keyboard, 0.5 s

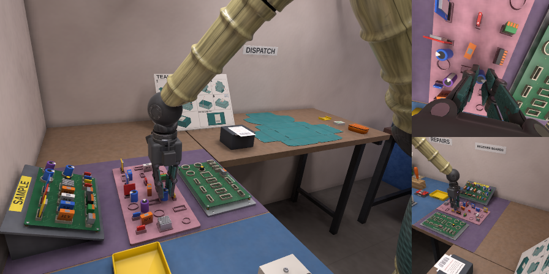R -91 404 616, 0 100 0, 92 0 40, 17. Base. Camera 448, 2 37 93, 100 -6 0

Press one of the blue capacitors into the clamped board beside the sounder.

> d16 r27 w31 q4 x17
